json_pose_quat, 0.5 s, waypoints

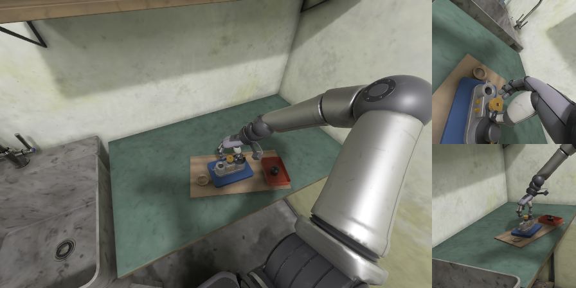R 453 -294 108, 0 -1 -100, 72 69 0, 34, tips 13 16 104, 20 63 106, 6 63 106, -8 34 55. Base. Head -30 48. Camera 118 -42 646, 58 -33 -74, -50 -87 0
{"arm": {"position": [0.453, -0.294, 0.108], "rotation": [0.001, 0.392, 0.920, -0.002], "gripper": 0.034, "thumb": [0.013, 0.016, 0.104], "index": [0.020, 0.063, 0.106], "middle": [0.006, 0.063, 0.106], "ring": [-0.008, 0.034, 0.055]}, "base": [0.000, 0.000, 0.000], "head": [-0.524, 0.839]}

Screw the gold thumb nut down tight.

{"arm": {"position": [0.451, -0.296, 0.108], "rotation": [0.002, -0.268, 0.963, -0.003], "gripper": 0.035, "index": [0.020, 0.064, 0.106], "middle": [0.005, 0.064, 0.105]}, "head": [-0.521, 0.839]}
